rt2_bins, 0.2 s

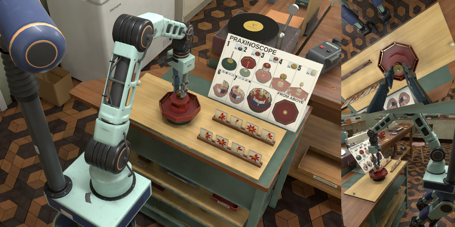R 535 49 959, 0 0 -100, 29 96 0, 29. Base. Camera -506 -549 1996, 61 37 -70, 53 -85 0

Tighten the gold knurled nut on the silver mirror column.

0 128 128 128 129 129 44 255 128 128 128
